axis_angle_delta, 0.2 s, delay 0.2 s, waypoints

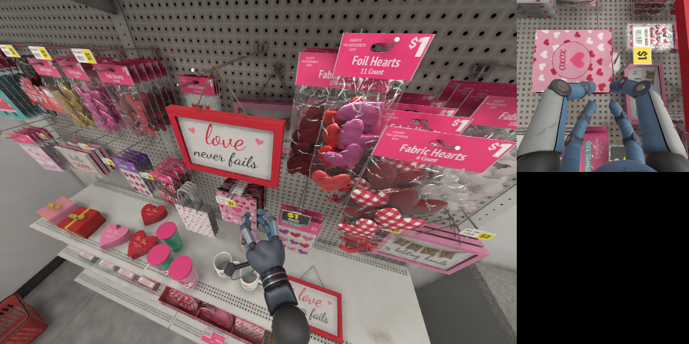R 536 -163 1254, 98 -19 0, -13 -69 71, 34, tips 0 -25 146, 25 0 147, 0 25 147, -25 0 147. Base. Camera 275 -39 1693, 66 -35 -66, -46 -89 0

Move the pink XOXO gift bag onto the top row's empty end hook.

position: 3.2 -1.9 -0.5; rotation: -0.69 0.72 0.08 0.2; gripper: 3.4; thumb: 0.0 0.0 0.0; index: 0.0 0.0 0.0; middle: 0.0 0.0 0.0; ring: 0.0 0.0 0.0
base: 0.0 0.0 0.0
